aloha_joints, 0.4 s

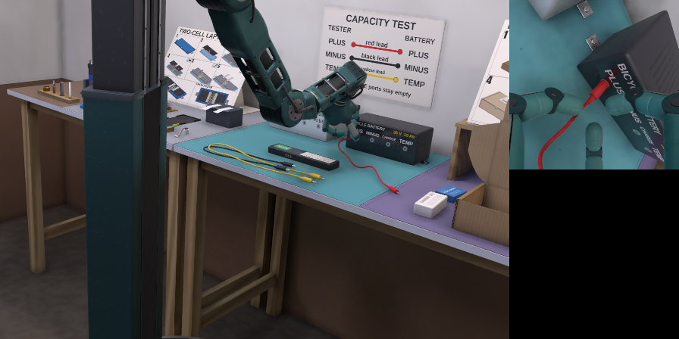R joints -54 31 78 35 -91 49, 373 521 62, 36 58 -73, 93 -15 34, 27, tips 0 -22 137, 19 11 137, -18 11 136. Torso joints 641. Base. Camera 354 -1216 512, -14 94 -32, 98 17 7
[-0.940, 0.544, 1.361, 0.616, -1.592, 0.850, 0.18, 0.000, -0.022, 0.137, 0.019, 0.011, 0.137, -0.018, 0.011, 0.136, 0.641, 0.000, 0.000, 0.000]

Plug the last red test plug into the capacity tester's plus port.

[-0.939, 0.470, 1.688, 0.464, -1.779, 1.285, 0.18, 0.000, -0.022, 0.137, 0.019, 0.011, 0.137, -0.019, 0.011, 0.137, 0.641, 0.000, 0.000, 0.000]
